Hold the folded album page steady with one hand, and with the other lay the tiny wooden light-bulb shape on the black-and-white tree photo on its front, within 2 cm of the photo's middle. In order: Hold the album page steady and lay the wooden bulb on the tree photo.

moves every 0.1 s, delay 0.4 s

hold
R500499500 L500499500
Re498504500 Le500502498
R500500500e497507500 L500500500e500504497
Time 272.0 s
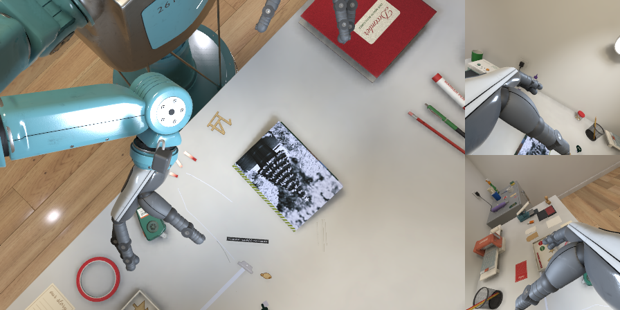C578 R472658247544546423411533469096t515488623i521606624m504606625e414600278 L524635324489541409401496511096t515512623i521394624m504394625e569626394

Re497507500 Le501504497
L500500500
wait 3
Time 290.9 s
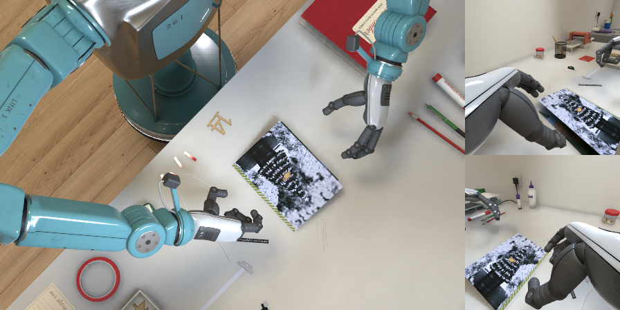C578 R502706269538574555584498445036t515512611i515582613m506544574e408627266 L552706305442576471465508593085t514503624i521403625m504403625e573630398

done
